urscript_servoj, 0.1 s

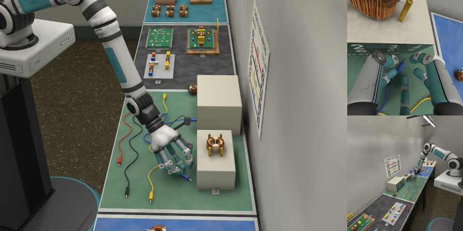R joints 10 58 97 15 -20 99, 745 -149 44, 66 -22 -72, -50 -84 -21, 39, tips 0 -27 147, 27 -8 147, 16 22 147, -16 22 147, -26 -8 147. Torso joints 777. Base. Camera 1148 -1272 1037, -30 78 -55, 94 35 -1
servoj([0.1818, 1.0177, 1.6946, 0.2681, -0.3533, 1.7253])
rq_move(192)
set_thumb([0.000, -0.027, 0.147])
set_index([0.027, -0.008, 0.147])
set_middle([0.016, 0.022, 0.147])
set_ring([-0.016, 0.022, 0.147])
set_little([-0.026, -0.008, 0.147])
set_torso([0.777])
set_base([0.000, 0.000, 0.0000])

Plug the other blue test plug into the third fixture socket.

servoj([0.1522, 1.0311, 1.6840, 0.4744, -0.3716, 1.6097])
rq_move(231)
set_thumb([0.000, -0.020, 0.143])
set_index([0.016, -0.005, 0.141])
set_middle([0.010, 0.014, 0.141])
set_ring([-0.009, 0.013, 0.141])
set_little([-0.016, -0.005, 0.141])
set_base([0.000, 0.000, 0.0004])
